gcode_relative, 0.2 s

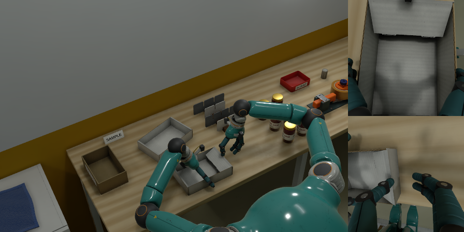R 532 -152 63, 4 21 -98, -6 -98 -21, 38, tips 0 -34 148, 12 21 146, -12 21 147. L 539 -3 20, -3 -46 -89, -100 6 0, 126, tips 0 100 128, 12 -103 128, -12 -102 129. Camera -514 709 1444, 66 -37 -65, -54 -84 -6

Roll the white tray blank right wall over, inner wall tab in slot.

T1 G91 G1 X-0.3 Y-0.5 Z2.0 A0.0 B0.0 C0.0 S33.0
T1 M100 (thumb) 0.0 5.9 -0.9
T2 G91 G1 X0.0 Y-0.1 Z0.0
T2 M100 (thumb) 0.0 2.5 -0.7
